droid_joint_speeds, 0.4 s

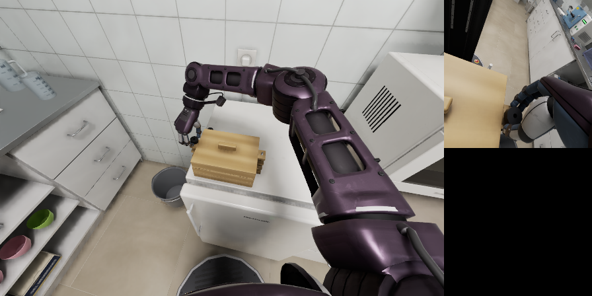R joints 98 13 -106 64 132 -78 -87, 512 18 113, 9 -11 -99, -65 75 -14, 26, tips 13 18 105, 20 56 105, 5 57 105, -8 34 56, -18 33 50. Torso joints 646. Base. Camera 128 -14 513, 63 -11 -77, -17 -99 0

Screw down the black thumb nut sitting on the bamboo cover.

[0.01, -0.01, -0.03, -0.01, 0.03, 0.01, -0.02, 0.91, 0.001, 0.032, -0.005, -0.002, -0.011, -0.003, 0.000, -0.009, -0.003, 0.000, 0.000, -0.005, 0.000, 0.000, -0.004, 0.000, 0.000, 0.000, 0.000]
